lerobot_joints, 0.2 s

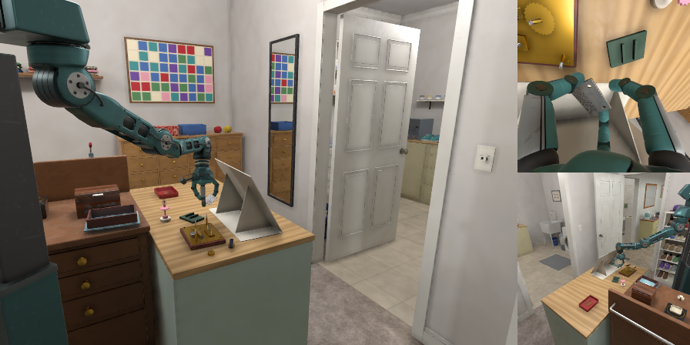R joints 0 54 35 -14 -108 -36, 638 -4 126, 25 16 -96, 80 53 29, 57, tips 0 -42 153, 16 9 153, -43 25 153. Torso joints 806. Base. Camera -422 -773 545, 88 41 -23, 43 -90 1
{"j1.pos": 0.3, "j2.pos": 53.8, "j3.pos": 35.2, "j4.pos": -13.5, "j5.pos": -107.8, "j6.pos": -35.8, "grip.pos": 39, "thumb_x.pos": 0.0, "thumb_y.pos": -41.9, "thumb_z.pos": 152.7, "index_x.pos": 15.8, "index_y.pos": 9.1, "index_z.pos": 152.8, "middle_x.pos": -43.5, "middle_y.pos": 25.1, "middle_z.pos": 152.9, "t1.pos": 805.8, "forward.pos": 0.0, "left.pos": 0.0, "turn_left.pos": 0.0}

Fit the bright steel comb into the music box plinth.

{"j1.pos": 2.2, "j2.pos": 52.7, "j3.pos": 36.0, "j4.pos": -6.4, "j5.pos": -108.9, "j6.pos": -21.7, "grip.pos": 29, "thumb_x.pos": 0.0, "thumb_y.pos": -35.7, "thumb_z.pos": 151.6, "index_x.pos": 15.0, "index_y.pos": 9.1, "index_z.pos": 152.9, "middle_x.pos": -33.5, "middle_y.pos": 20.1, "middle_z.pos": 151.9, "t1.pos": 805.9, "forward.pos": 0.1, "left.pos": 0.0, "turn_left.pos": 0.0}
